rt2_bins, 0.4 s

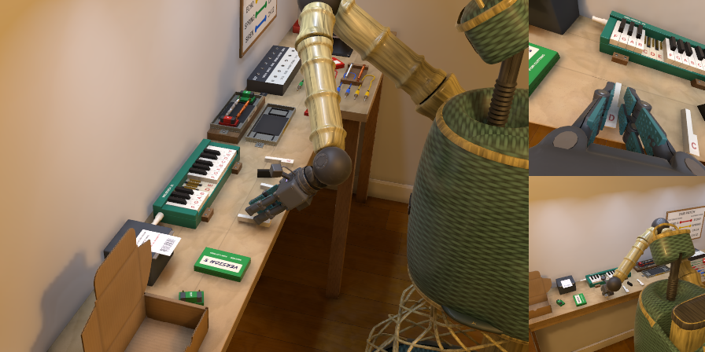R 552 126 46, 72 -2 -69, -3 -100 1, 18. Camera 240 1367 973, 20 -82 -54, -97 -25 3

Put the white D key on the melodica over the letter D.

0 179 88 172 128 128 127 230
